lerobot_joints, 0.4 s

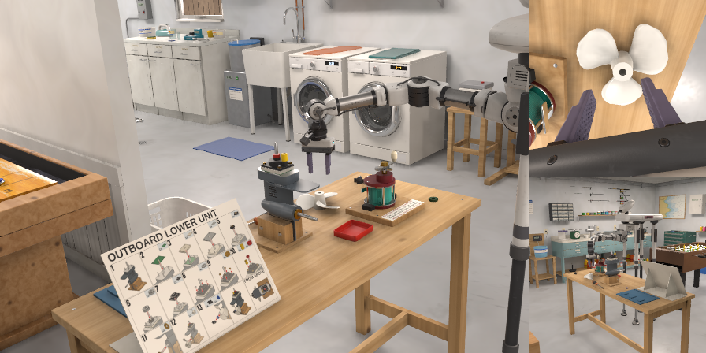R joints -6 97 -103 57 -77 83 -62, 795 368 149, -1 1 -100, 84 54 -1, 54. Torso joints 657. Base. Camera -826 1622 858, 80 -50 -33, -55 -83 -7
{"j1.pos": -5.7, "j2.pos": 96.5, "j3.pos": -103.1, "j4.pos": 56.8, "j5.pos": -76.6, "j6.pos": 82.7, "j7.pos": -62.0, "grip.pos": 49, "t1.pos": 657.5, "forward.pos": 0.0, "left.pos": 0.0, "turn_left.pos": 0.0}

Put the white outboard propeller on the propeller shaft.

{"j1.pos": -6.6, "j2.pos": 94.5, "j3.pos": -104.0, "j4.pos": 54.0, "j5.pos": -77.7, "j6.pos": 81.2, "j7.pos": -63.9, "grip.pos": 49, "t1.pos": 657.5, "forward.pos": -0.1, "left.pos": 0.0, "turn_left.pos": 0.0}
